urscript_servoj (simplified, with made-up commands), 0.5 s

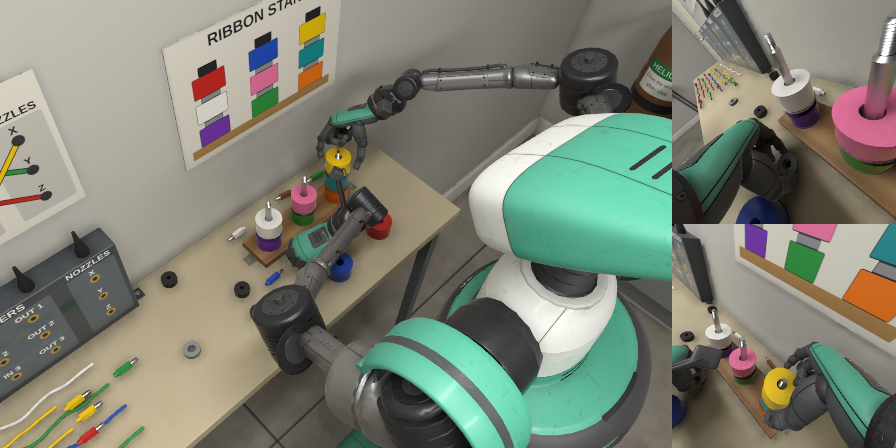R joints 91 57 -109 88 113 -33 0, 541 -197 142, -15 34 -93, 92 39 0, 47, tips 15 4 124, 15 89 125, 6 44 72, -10 40 63, -21 39 58. L joints 59 2 -90 73 29 -104 145, 461 -24 14, 17 -8 -98, -37 -93 1, 18, tips 15 -22 124, 16 -67 125, 7 -43 72, -10 -40 64, -21 -39 57. Torso joints 362. Base. Camera -38 485 1081, 39 -46 -80, -71 -70 7
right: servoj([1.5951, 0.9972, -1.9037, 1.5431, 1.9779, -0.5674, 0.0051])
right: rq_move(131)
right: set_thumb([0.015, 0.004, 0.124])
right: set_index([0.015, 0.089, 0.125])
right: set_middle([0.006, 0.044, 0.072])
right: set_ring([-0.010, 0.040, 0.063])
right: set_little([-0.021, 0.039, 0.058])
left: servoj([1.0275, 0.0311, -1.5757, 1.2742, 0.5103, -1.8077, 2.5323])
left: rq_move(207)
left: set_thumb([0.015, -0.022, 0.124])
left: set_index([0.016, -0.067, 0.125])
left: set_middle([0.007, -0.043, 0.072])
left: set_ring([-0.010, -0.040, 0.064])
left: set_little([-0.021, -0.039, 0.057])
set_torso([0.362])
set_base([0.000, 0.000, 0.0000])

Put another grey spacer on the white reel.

right: servoj([1.5945, 0.9967, -1.9035, 1.5422, 1.9785, -0.5671, 0.0042])
right: rq_move(130)
right: set_middle([0.006, 0.044, 0.073])
right: set_ring([-0.009, 0.040, 0.066])
right: set_little([-0.021, 0.039, 0.060])
left: servoj([1.0557, 0.0381, -1.5872, 1.2965, 0.5396, -1.8269, 2.5407])
left: rq_move(249)
left: set_thumb([0.015, -0.031, 0.124])
left: set_index([0.016, -0.062, 0.124])
left: set_middle([0.007, -0.043, 0.066])
left: set_ring([-0.010, -0.040, 0.058])
left: set_little([-0.020, -0.040, 0.054])
